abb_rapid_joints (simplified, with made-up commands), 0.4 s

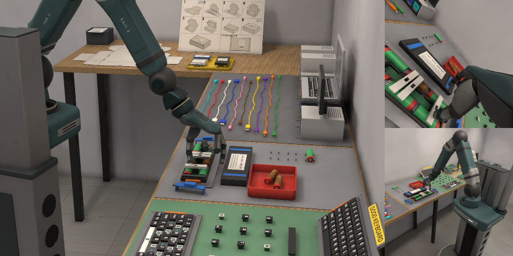R joints 85 24 126 -8 -10, 110 -495 57, -10 -3 -99, 22 -98 1, 45, tips 15 5 125, 15 88 125, 6 43 72. Torso joints 624. Base. Camera -1256 -999 681, 87 35 -35, 37 -93 0
MoveAbsJ [85.2,24.1,125.9,-7.8,-10.0], v10, fine, tool0;
g_MoveTo 45.2;
Set_thumb [15.2,5.2,124.5];
Set_index [14.6,87.8,125.3];
Set_middle [6.4,43.1,72.3];
Set_torso [624.5];
Set_base [0.0,0.0,0.0];

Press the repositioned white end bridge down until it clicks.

MoveAbsJ [85.1,29.0,123.1,-9.9,-9.6], v50, fine, tool0;
g_MoveTo 45.0;
Set_thumb [15.1,5.4,124.5];
Set_index [14.6,88.9,125.3];
Set_middle [6.4,43.7,74.1];
